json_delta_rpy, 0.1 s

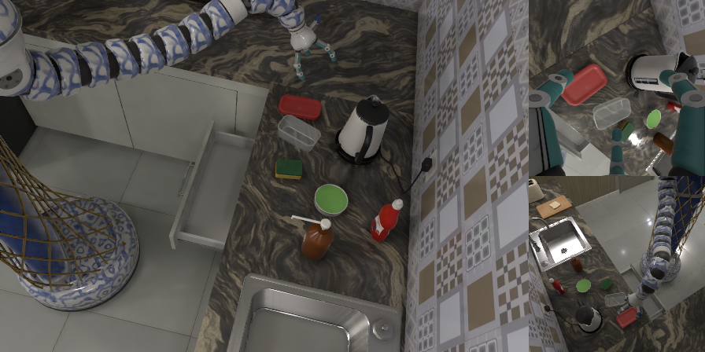R 1041 -275 1150, 37 -37 -85, -31 -91 26, 128, tips 0 -73 146, 62 36 147, -62 36 147. Camera 174 -1107 2254, 35 40 -85, 84 -54 9

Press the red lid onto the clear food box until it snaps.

{"arm": {"position": {"x": -0.6, "y": 0.1, "z": -9.5}}}
